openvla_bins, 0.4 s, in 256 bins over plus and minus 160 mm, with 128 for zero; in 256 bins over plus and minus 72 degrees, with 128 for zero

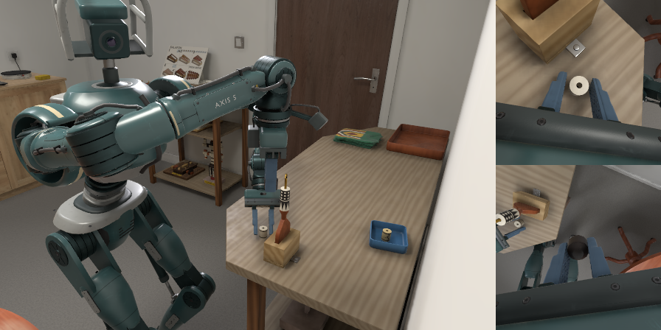R 44 33 680, 0 91 41, -1 41 -91, 26. L 46 195 1011, 0 96 -27, -100 0 -1, 34. Base. Camera 608, 1 -91 -40

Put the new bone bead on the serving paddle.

128 128 128 128 128 128 39 128 128 128 128 128 128 40 128 128 128
